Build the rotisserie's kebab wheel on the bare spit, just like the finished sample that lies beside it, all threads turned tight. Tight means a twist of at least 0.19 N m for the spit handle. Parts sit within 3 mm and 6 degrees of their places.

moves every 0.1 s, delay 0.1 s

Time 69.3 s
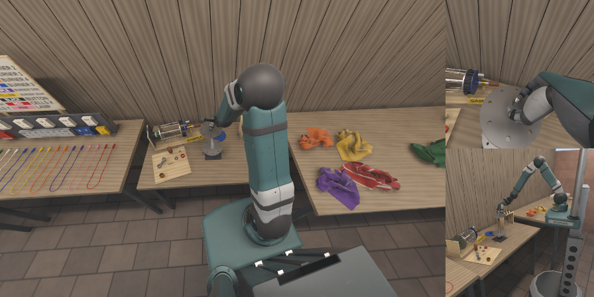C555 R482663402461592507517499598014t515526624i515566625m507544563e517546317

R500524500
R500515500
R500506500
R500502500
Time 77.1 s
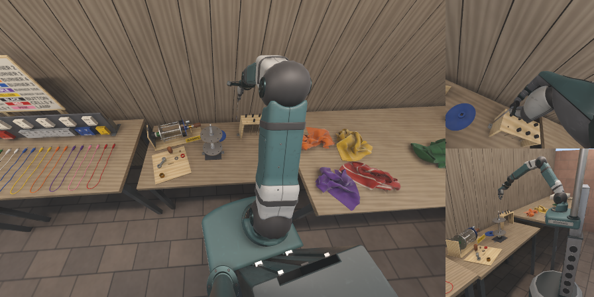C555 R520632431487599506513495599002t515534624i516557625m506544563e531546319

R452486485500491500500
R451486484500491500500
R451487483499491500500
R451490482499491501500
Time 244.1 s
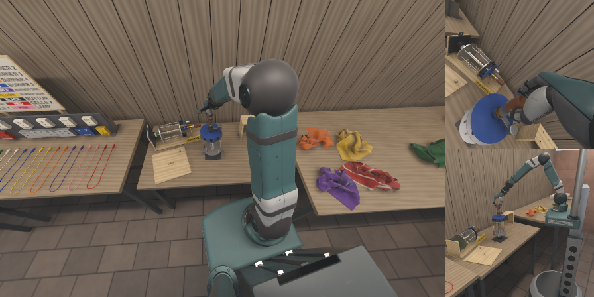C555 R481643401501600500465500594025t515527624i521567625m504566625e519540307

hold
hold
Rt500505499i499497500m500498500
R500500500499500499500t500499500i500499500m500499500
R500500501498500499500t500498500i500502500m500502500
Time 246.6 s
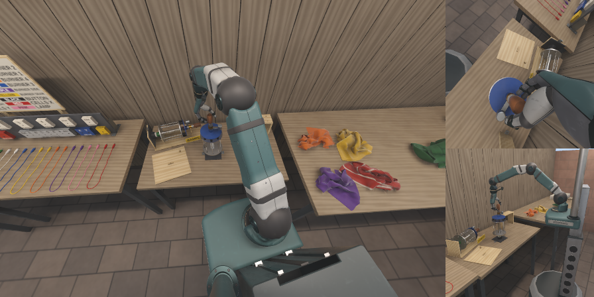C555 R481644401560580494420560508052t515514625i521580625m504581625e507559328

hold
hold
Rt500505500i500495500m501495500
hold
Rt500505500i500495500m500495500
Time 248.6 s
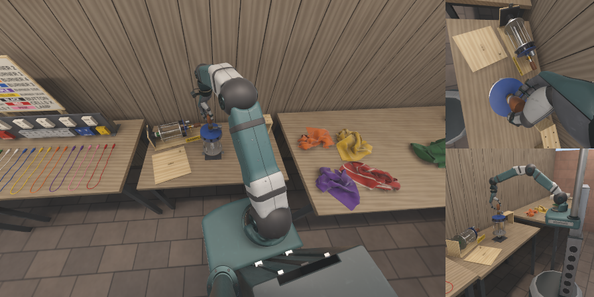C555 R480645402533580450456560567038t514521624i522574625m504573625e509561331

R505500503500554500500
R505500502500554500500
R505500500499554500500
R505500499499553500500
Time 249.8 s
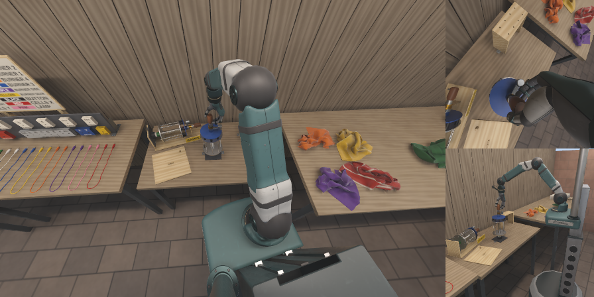C555 R481645402442580514578560481038t515521624i521575625m504574625e515549320

R498500496500546500500
R498500496500539500500
R498500497500529500500
R499500499500515500500
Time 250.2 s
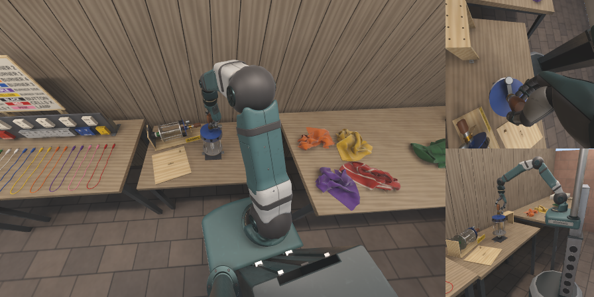C555 R481645401461580546551560439038t516521624i521575625m504573625e514547318

R500500499500505500500t501507499
Rt500502500i500499500m500499500
Rt500499500i500501500m500501500
Rt500497500i500504500m500504500
R500500500t500496500i500505500m500505500
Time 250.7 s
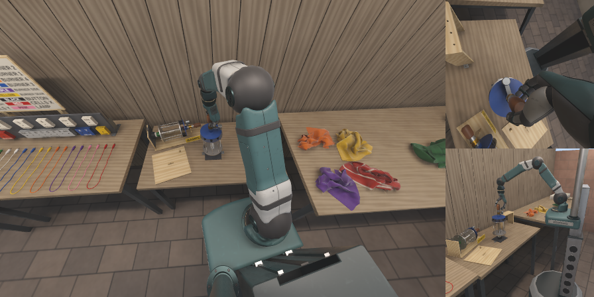C555 R481645401466580549546560434040t516520625i521575625m504574625e513548318

hold
Ri500501500
Rt500498500
R500500500500498500500
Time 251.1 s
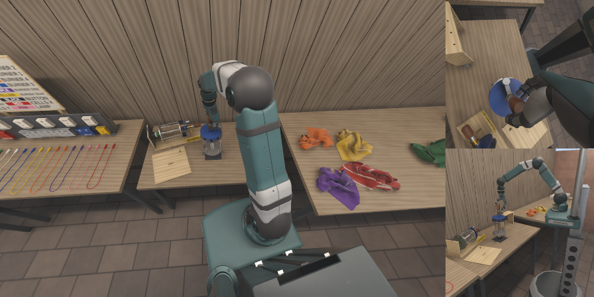C555 R481645401466580549546560434048t515516625i521579625m504578625e513548318

R501500501500489500500
R502500502500478500500
R503500503500466500500
R503500504500457500500
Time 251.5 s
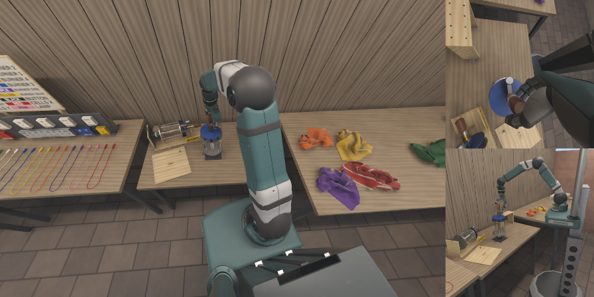C555 R481645401455580539560560447049t515515625i521579625m504578625e514548318

R502500505500453500500
R500500505500452500500
R500500505500452500500
R499500505500452500500
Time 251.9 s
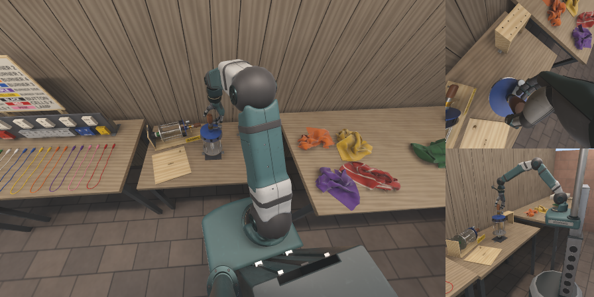C555 R481645402440580500580560499049t515515625i521579625m504578625e515549321

R498500505500451500500
R497500504500450500500
R496500503501449501500
R496500503501449501500
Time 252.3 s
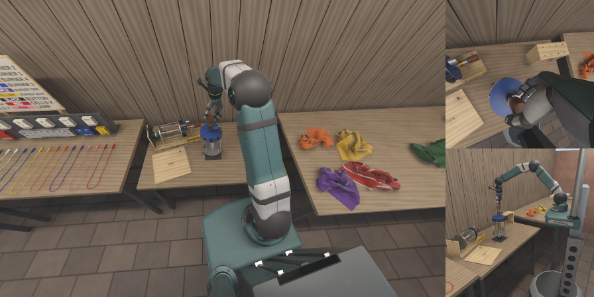C555 R481645402456580458558560554049t515515625i521579625m504578625e515554326

R495500502500449500500
R495500501500448500500
R495500500500447500500
R494499498500447500500
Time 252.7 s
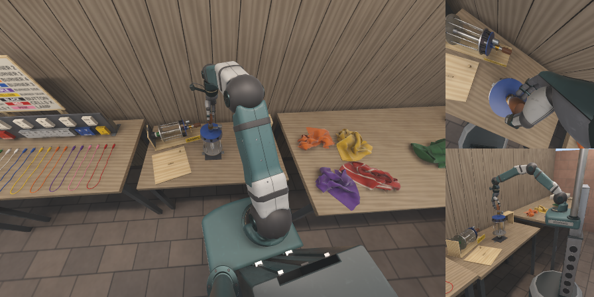C555 R480645402499580440502560580049t515515625i521579625m504578625e512559330

R495500497500447500500
R496500497500446500500
R496500496500446500500
R497500495500447500500
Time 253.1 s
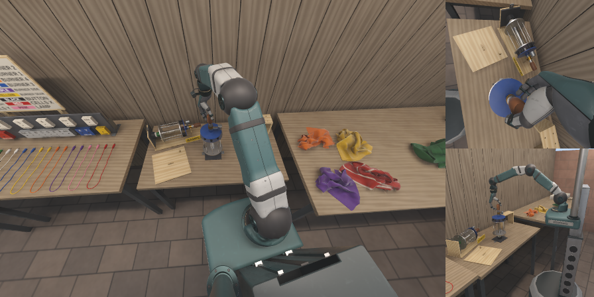C555 R480645402543580458443560556049t515515625i521579625m504578625e509561331

R499500494500447500500
R500499494500446500500
R501499495500447500500
R502500495500448500500
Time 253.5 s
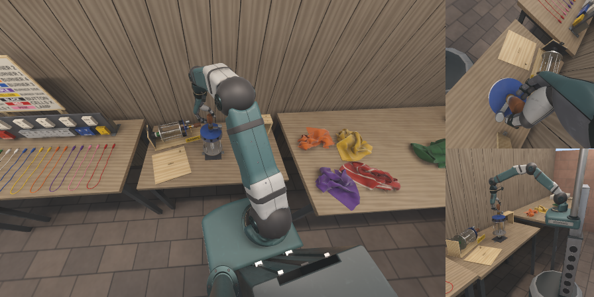C555 R480645401560580503420560496049t515515625i521579625m504578625e507559328

R503500495500449500500
R503500496499449500500
R504500497499449500500
R505499497500450500500
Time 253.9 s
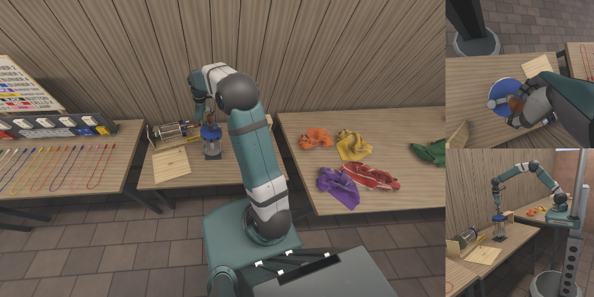C555 R480645401541580545446560441049t515515625i521579625m504578625e507554323

R505499498500451500500
R505500499500453500500
R504500501500461500500
R503500501499471500500
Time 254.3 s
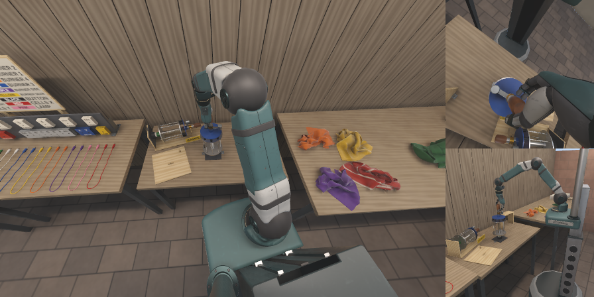C555 R481645401501580560499560420049t515515625i521579625m504578625e510549319

R501500500499484500500
hold
R500500500
hold
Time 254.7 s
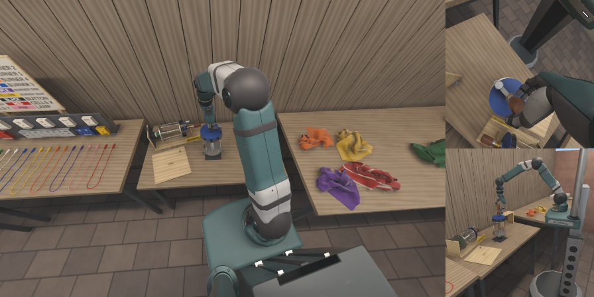C555 R481645401489580559515560421049t515515625i521579625m504578625e511548318

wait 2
Rt500506500i500495500m500495500
hold
Ri500495500m500495500
Rt500500499i500495500m500495500
Ri499500500m500495500
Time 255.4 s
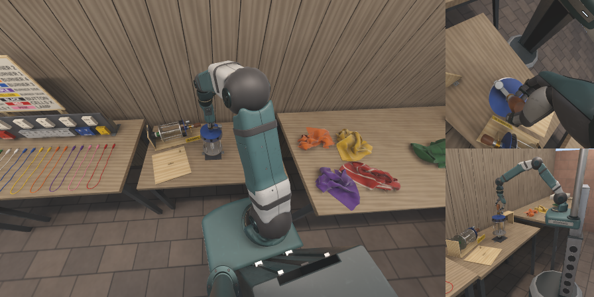C555 R481645401489580559515560421040t515519625i521575625m504573625e511548318

Rt500503500i500499500m501500500
Rt500508499i500497499m500500499
Rt500509499i500495499m500499499
R500500500500506500500
R498500500501517500500i500495499m500497499
R496500500501529500500t501508499
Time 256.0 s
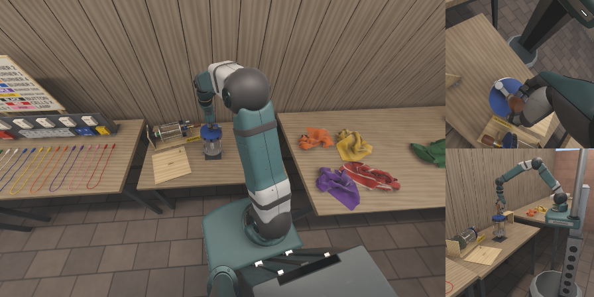C555 R481645401491580559512560421038t515520624i521574625m504573625e511549318

R495500501500540500500t502509499i499494499m500496499
R495500502500547500500t502510498i499493499
R495500502501549500500
R495500503501550500500
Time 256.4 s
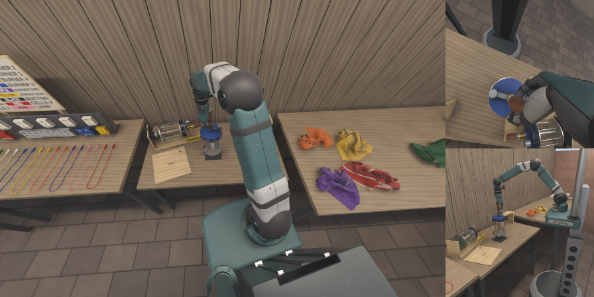C555 R481645401525580554468560427037t515521624i521574625m504573625e508552321

R496500504501551500500
R496500504501551500500
R497500505501551500500
R498499506501552500500
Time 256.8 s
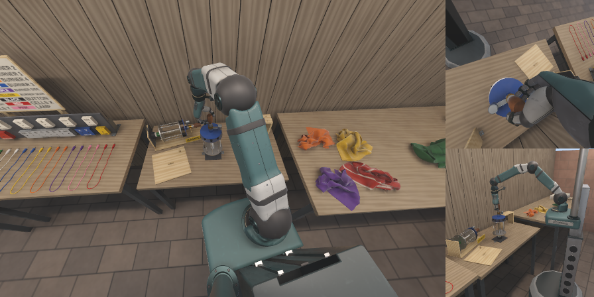C555 R480645401556580522426560470037t516520624i521573625m503572625e506557326

R499499506501553500500
R500500505500554500500
R501500505500554500500
R502499505500553500500
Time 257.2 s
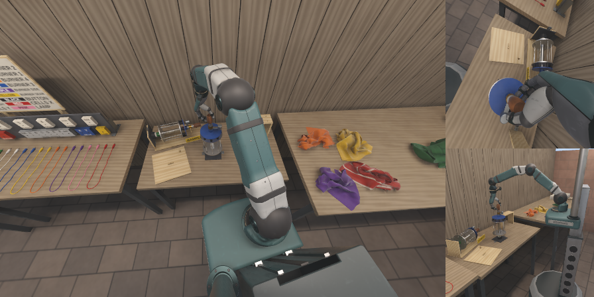C555 R480645402555580475428560533038t515520624i521573625m503572625e507561330

R503499504500553500500
R504499504500554500500
R504499503500554500500
R504499502500553500500
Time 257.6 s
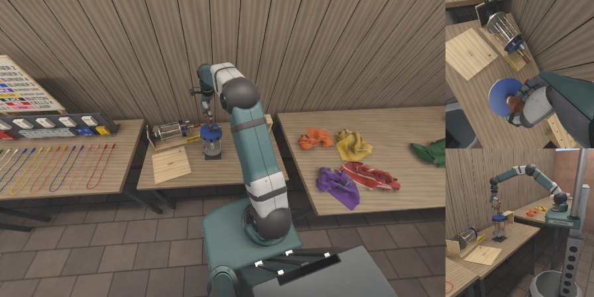C555 R480645402519580443475560576038t515520624i521572625m503572625e510560331

R505499501500553500500
R504500500499553500500
R504500498499552500500
R504500498499551500500
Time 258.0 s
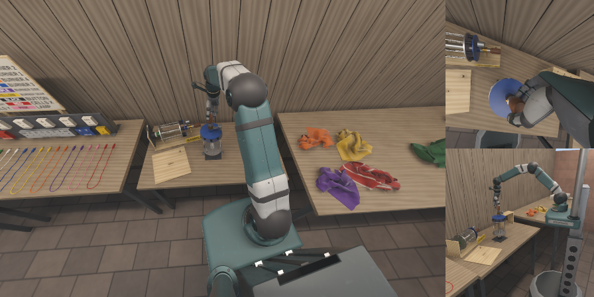C555 R481645403472580447538560571038t513520624i521572625m503572625e513556329

R503499497499550500500
R502499496499550500500
R501500496500550500500
R500500495500548500500t504510499i499495499m501495499
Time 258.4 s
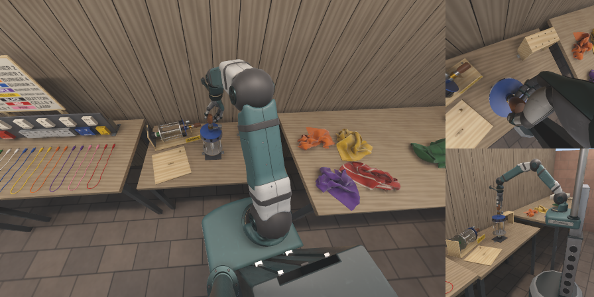C555 R481645402443580482576560524038t513520624i521572625m503573625e515551323

R499500495500548500500
R498500496499548500500
R498500496499547500500
R497500497500542500500
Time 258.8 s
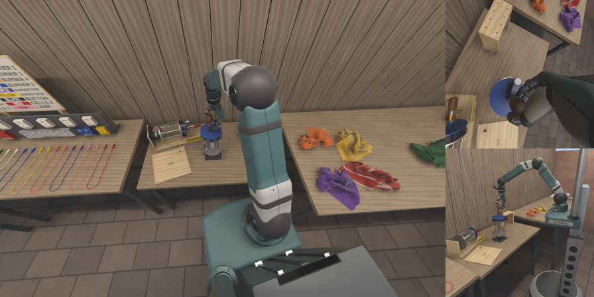C555 R481645402445580525573560467037t515521624i521574625m503574625e515548319

R497500498500533500500
R498501499500522500500
hold
R500500500501502500500t501504499i500496499m501497499
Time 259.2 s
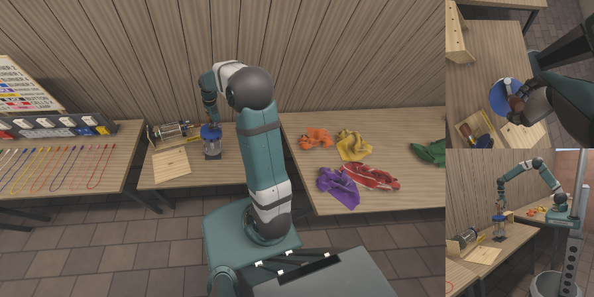C555 R481645402465580548547560435037t516522624i521574625m503574625e513548318

Rt499500500i500500501m500501500
Rt500498500i500502500m500502500
Rt500496500i500504500m500505500
Rt500496500i500504500
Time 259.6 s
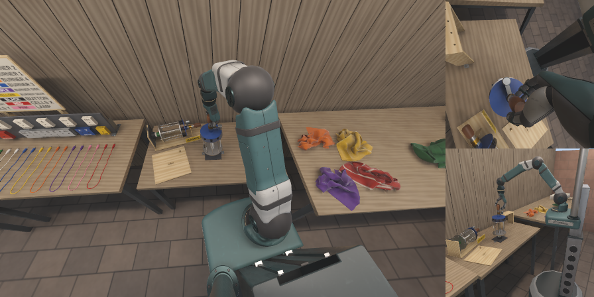C555 R481645402466580549546560434040t515520624i521575626m503575625e513548318

Ri500503500
R500500500500500500500t500498500i499500500
R500500500t500498500i500499500
R500500500500494500500m501500500
R501500501500483500500
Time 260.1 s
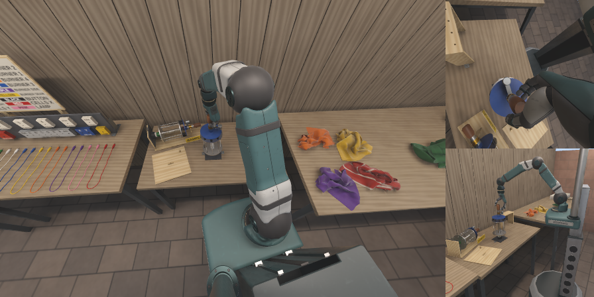C555 R481645402466580549546560434048t515516624i521578625m503579625e513548318

R502500503500472500500i500501500
R503500504500461500500
R503500504500455500500
R501500504500453500500
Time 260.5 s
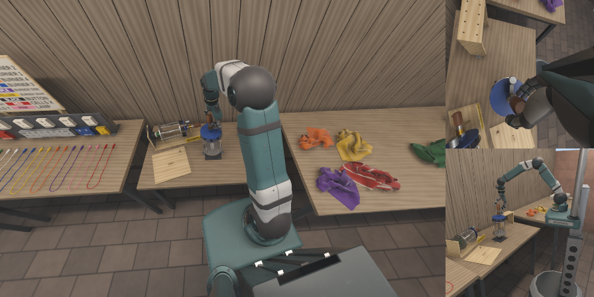C555 R481645402449580531568560458049t515515624i521579625m504579625e514548319

R500500505500452500500
R499500505500451500500
R498500505500451500500
R498500505500451500500
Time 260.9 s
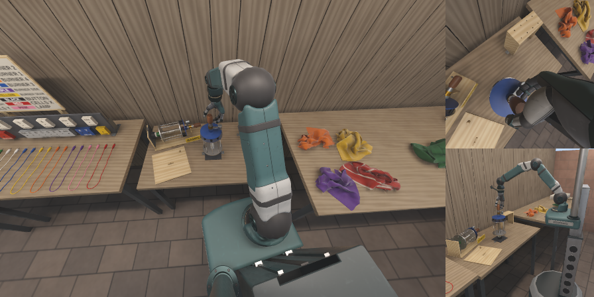C555 R481645402441580489579560514049t515515624i521579625m504579625e515551323

R497500504500450500500
R496500503500449501500
R495500502501449501500
R495500501501448500500
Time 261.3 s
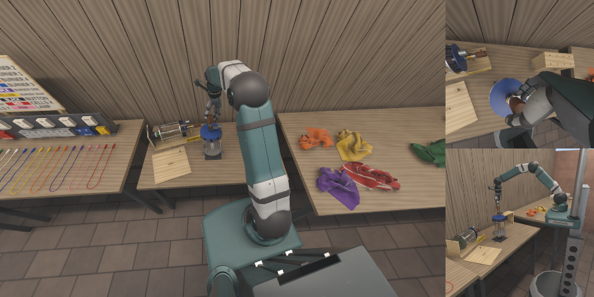C555 R481645403461580454553561559049t515515624i521579625m504579625e514556328

R495500500500448500500
R495500500500447500500
R495500498500446500500
R495500497500447500500
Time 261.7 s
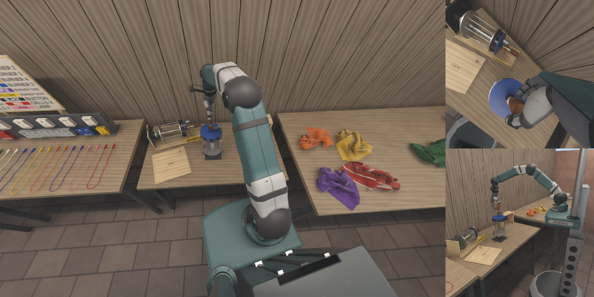C555 R480645402511580441486560578049t515515624i521579625m504579625e511560331

R496500496500447500500
R497500495500446500500
R498499495500446500500
R499499494500447500500
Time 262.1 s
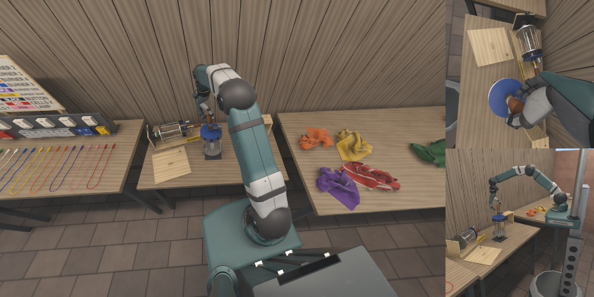C555 R480645402551580468433560543049t515515624i521579625m504579625e508561330

R500500495500447500500
R501500495500447500500
R502500495500448500500
R504499495499449500500
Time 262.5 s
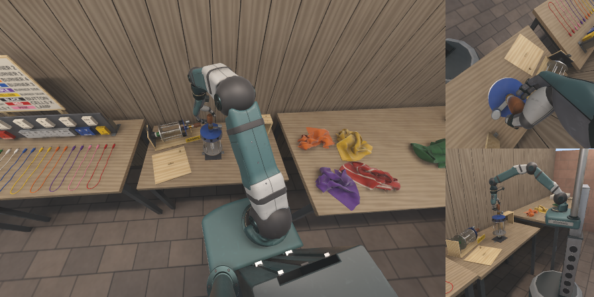C555 R480645402558580515422560481049t515515624i521579625m504579625e506557326

R504499496499450500500
R504500497500450500500
R505500498500450500500
R505500499500451500500
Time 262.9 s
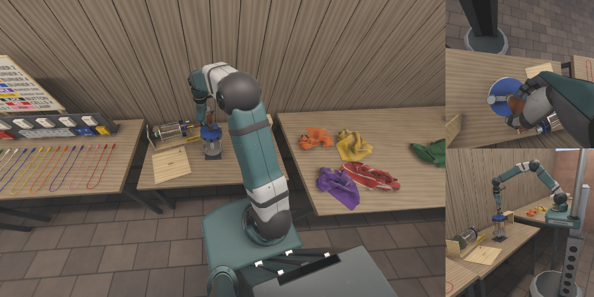C555 R481645401531580552458560432049t515515624i521579625m504579625e508552321

R505500500500457500500
R504500500499466500500
R502500500499477500500
R500500500500490500500
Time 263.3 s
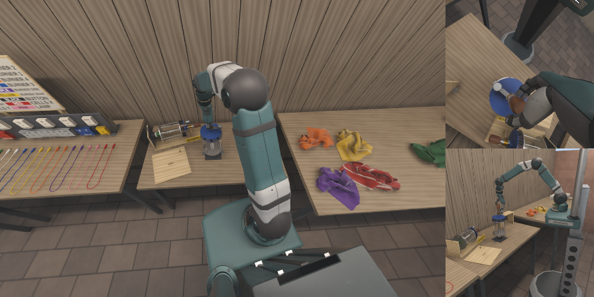C555 R481645401494580560508560421049t515515624i521579625m504579625e511549319

hold
hold
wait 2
Rt500505500i500495500m500495500
hold
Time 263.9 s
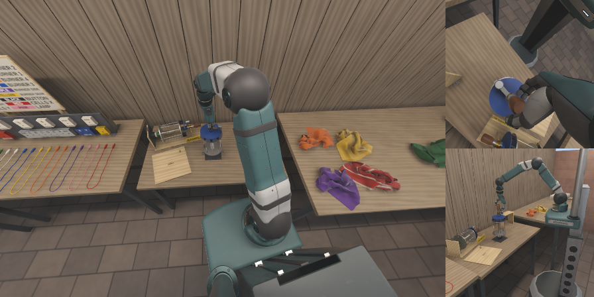C555 R481645401489580559515560422049t515515624i521579625m504579625e511548318

Rt500505500i500495500m500495500
Rt500504500i500501500m500495500
Rt500499500i500501500m500495500
Rt500502500i500496500m500499500
Rt500507499i500493499m500498499
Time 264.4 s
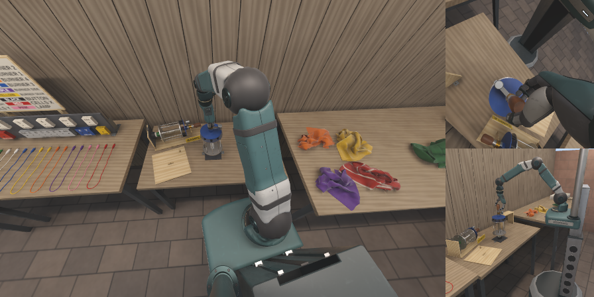C555 R481645401489580559515560421040t515519624i521575626m504573626e511548318

Rt500511498i500492498m500497498
R500500501500502500500t500506499i500495499m500498499
R499500500500511500500
R498500500500522500500m500497499
R496500500500535500500t501506499
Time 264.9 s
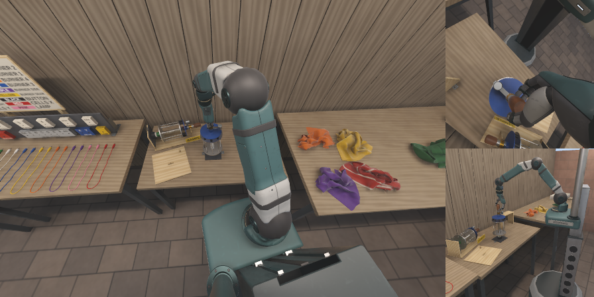C555 R481645401496580560505560420038t515521624i522574625m504573625e511549319

R495500501501544500500t502508499i499494499
R495500501501548500500
R496500502501550500500t501510498i499493499m500496499
R496500503500551500500
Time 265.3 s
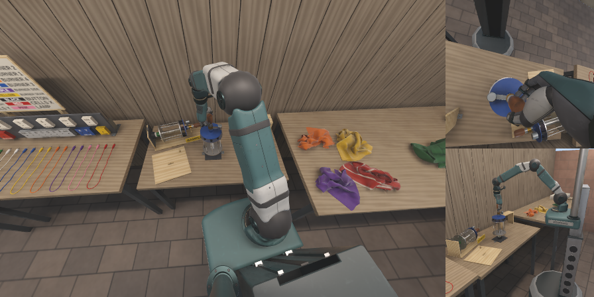C555 R480645401534580549455560434038t515521624i522574625m504573625e508552321

R496500504500551500500
R497500505501551500500
R498499505501552500500
R498500505501553500500
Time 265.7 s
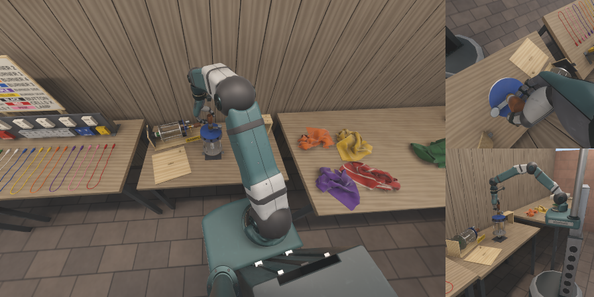C555 R480645401559580510422560485038t515520624i522574625m503572625e506557327

R499500505501553500500
R500499505501553500500
R501499505500554500500
R502499505500554500500
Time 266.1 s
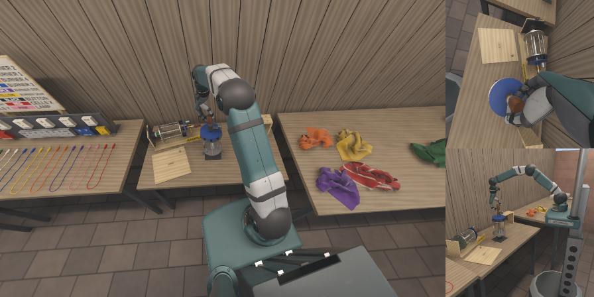C555 R480645402549580464436560547038t514520624i522573625m503572625e507561331

R503499504500554500500t503510499m501497500
R504499503500554500500
R504500502500553500500
R504500501500553500500
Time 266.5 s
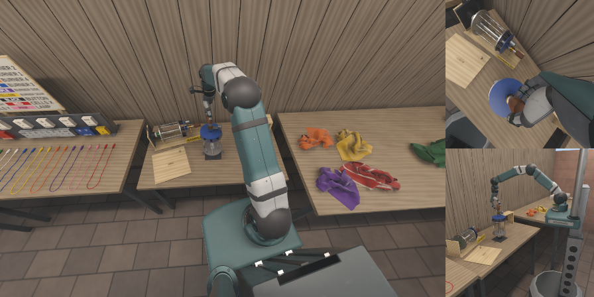C555 R480645402507580440491560579038t514519624i521572625m504572625e510560331

R504500500500553500500t504511498i499496499
R504500499499552500500
R504500498499551500500
R503500497500550500500
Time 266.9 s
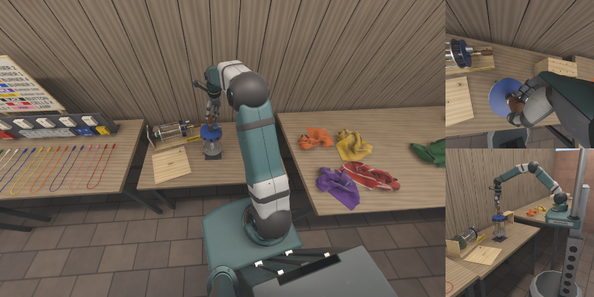C555 R481645403462580454551560562038t514520624i521572625m504573625e514556328

R502500496500550500500
R501500496499550500500
R500500496499549500500
R500500496500548500500
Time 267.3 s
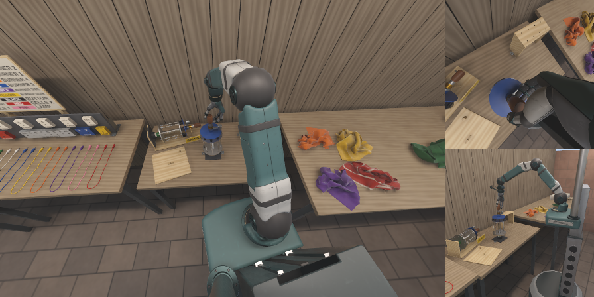C555 R481645402440580493579560509038t514521624i521573625m504573626e515551323

R499500496500548500500
R498500496500547500500
R497500496500545500500
R497500497500538500500t503509498m501494498
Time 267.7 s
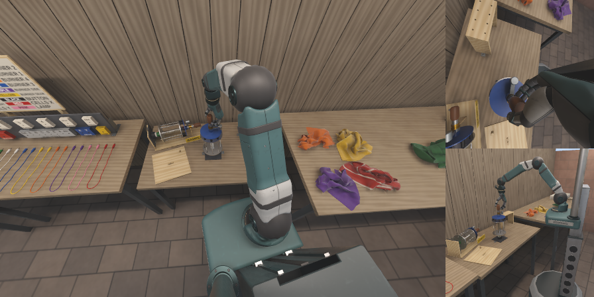C555 R482645402450580534566560455038t515521624i521573625m504574626e515548319

R497500498500529500500
R498500500500516500500
Rt501506499i499495500m500496499
Rt500502500i500498500m500498500
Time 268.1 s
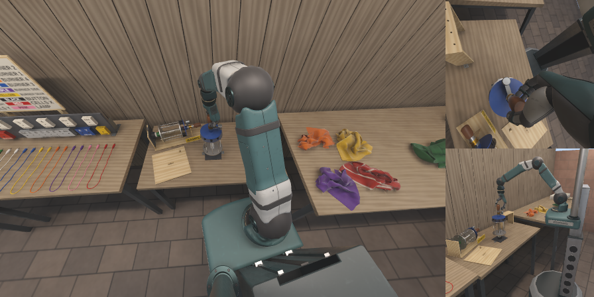C555 R481645401466580549546559434037t516522624i521574625m504574626e513548318

Rt500498500i500501500m500501500
R500501500t500496500i500503500m500503500
R500501500t500496500i500503500m500504500
hold
hold
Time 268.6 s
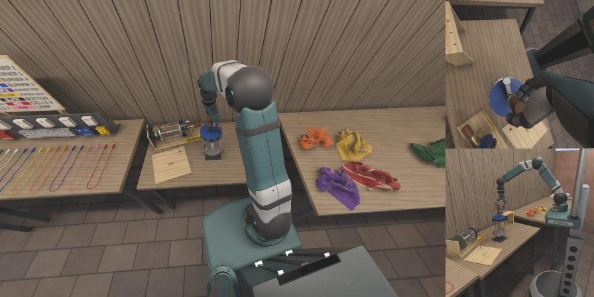C555 R481645402466580549546560434045t516518624i521578625m503578626e513548318

Ri500501500
R500500500500498500500t500499500i500500499m500501500
R501500501500489500500t500498500i500501500
R502500502500478500500
R503500503500466500500m501500500
